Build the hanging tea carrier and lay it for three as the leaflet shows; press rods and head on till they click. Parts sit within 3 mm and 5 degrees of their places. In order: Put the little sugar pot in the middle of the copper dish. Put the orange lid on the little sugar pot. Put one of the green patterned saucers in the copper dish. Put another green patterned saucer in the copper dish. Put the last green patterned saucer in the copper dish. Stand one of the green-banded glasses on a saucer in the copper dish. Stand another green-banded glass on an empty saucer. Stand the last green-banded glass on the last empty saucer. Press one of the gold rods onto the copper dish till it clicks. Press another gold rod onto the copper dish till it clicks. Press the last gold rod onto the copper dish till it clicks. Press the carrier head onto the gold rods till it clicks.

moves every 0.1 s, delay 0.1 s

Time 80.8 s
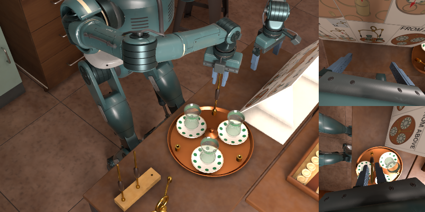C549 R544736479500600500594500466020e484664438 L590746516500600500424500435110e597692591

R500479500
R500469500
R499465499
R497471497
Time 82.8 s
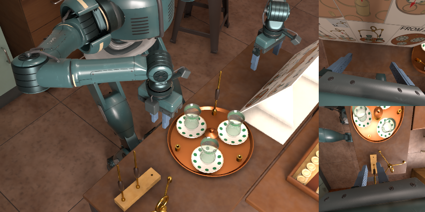C549 R494717421501600501581500441026e419665421 L590746516500600500424500435110e597692591

R471500466500504500500
R478500474
R485500482
R491500489
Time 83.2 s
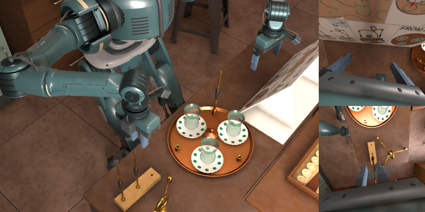C549 R481717406501600500577500437026e408671423 L590746516500600500424500435110e597692591

R495500494
hold
hold
hold
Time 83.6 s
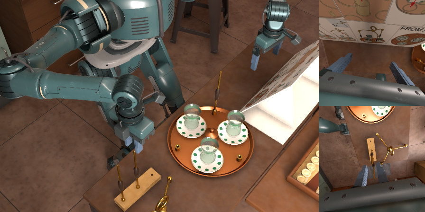C549 R479717403500600500577500437026e407671423 L590746516500600500424500435110e597692591

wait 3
R500508500500500501492
R500518500
R500528499e497505500
R500532499
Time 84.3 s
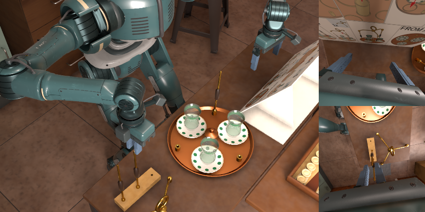C549 R479721403499600500577501437018e407672423 L590746516500600500424500435110e597692591

R500531500
R500528500
R499520500
R499511500
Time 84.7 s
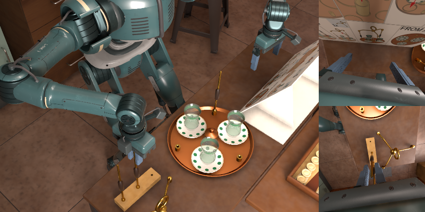C549 R479735403499600500577501436018e407676422 L590746516500600500424500435110e597692591

R500505500
hold
hold
R500499500500500500482
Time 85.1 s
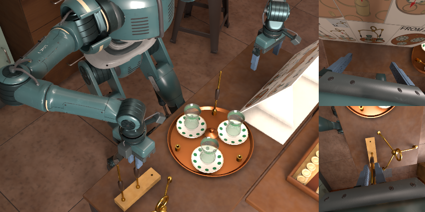C549 R479737403499600500577501436018e407676422 L590746516500600500424500435110e597692591

hold
hold
hold
R500500500
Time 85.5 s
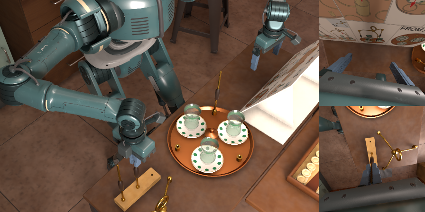C549 R479737403499600500577501436006e407676422 L590746516500600500424500435110e597692591

hold
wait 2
R500489500
R501479500
R505478499
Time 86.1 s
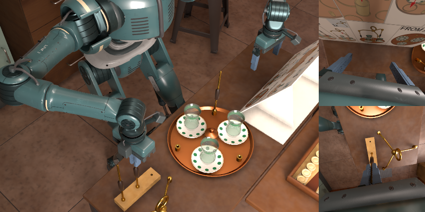C549 R479736403499600500577501436005e407676422 L590746516500600500424500435110e597692591

R511482498
R525485498
R539487500e537483493
R550489504e546484493
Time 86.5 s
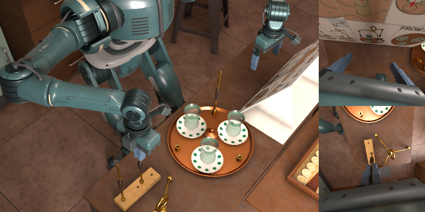C549 R487727403499600500577501436005e417670420 L590746516500600500424500435110e597692591

R554490508e549488495
R555494512e551491498
R555496514499500499500
R554498517
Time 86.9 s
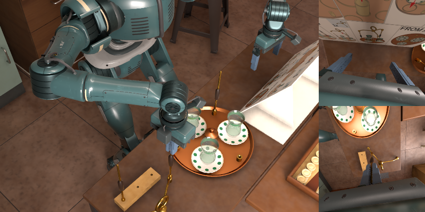C549 R510723406499600500577501436005e440666419 L590746516500600500424500435110e597692591

R553500519
R552503522
R552505523
R550507525
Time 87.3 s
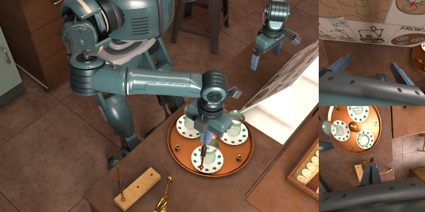C549 R533724415499600500577501436005e462667423 L590746516500600500424500435110e597692591

R548509526500500499500
R544511526e542506522
R538512524
R528511519
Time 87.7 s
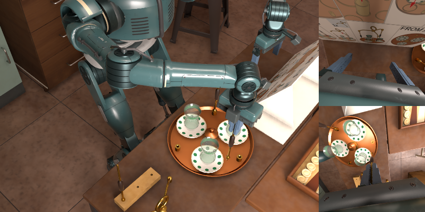C549 R553728426499600500577500436005e481670433 L590746516500600500424500435110e597692591

R519508514
R510505508
R505502504
hold
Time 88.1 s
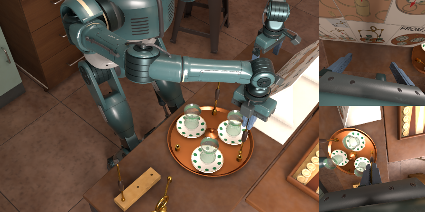C549 R560731431500600500577500436005e486672436 L590746516500600500424500435110e597692591

R500500500
hold
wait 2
R499502498
R499505497
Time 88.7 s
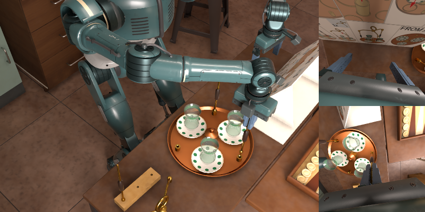C549 R561731431500600500577500436005e486672436 L590746516500600500424500435110e597692591

R499508498
R499509499
R500511500
R500511500
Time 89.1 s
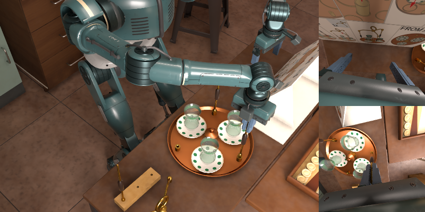C549 R560735430500600500577500436005e486674436 L590746516500600500424500435110e597692591

R500507500
R500503500
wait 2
R500506500
R500510500
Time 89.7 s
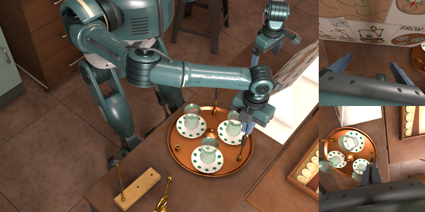C549 R560737430500600500577500436005e486675435 L590746517500600500424500435110e597692591

R500514500
R500516500
R499517500501500500500
R499516500
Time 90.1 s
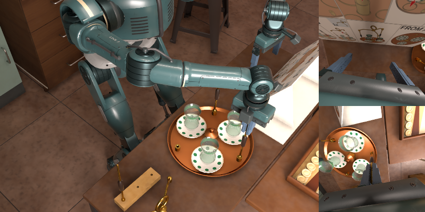C549 R560737430500600500577500436005e486676436 L590746517500600500424500435110e597692591

R499511500
R499505500
R500501500
R500498500
hold
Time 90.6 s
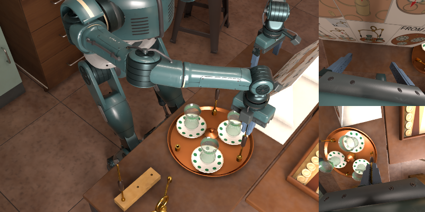C549 R560737430500600500577500436005e486675435 L590747516500600500424500435110e597692591

R499497500
hold
hold
R500498500500500500515
hold
